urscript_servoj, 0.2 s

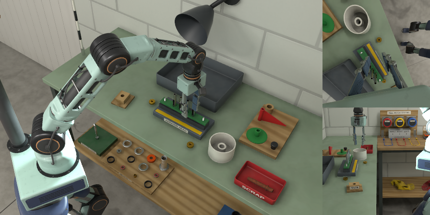R joints 16 35 26 89 -16 59 -91, 572 23 979, 1 1 -100, -97 -25 -1, 44. Torso joints 354. Base. Camera 45 -849 2025, 29 64 -71, 91 -42 -1
servoj([0.2731, 0.6095, 0.4459, 1.5529, -0.2856, 1.0312, -1.5812])
rq_move(174)
set_torso([0.354])
set_base([0.000, 0.000, 0.0000])

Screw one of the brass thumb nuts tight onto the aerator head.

servoj([0.3128, 0.6230, 0.4023, 1.6136, -0.2805, 0.9614, -1.5315])
set_base([0.000, 0.000, -0.0002])
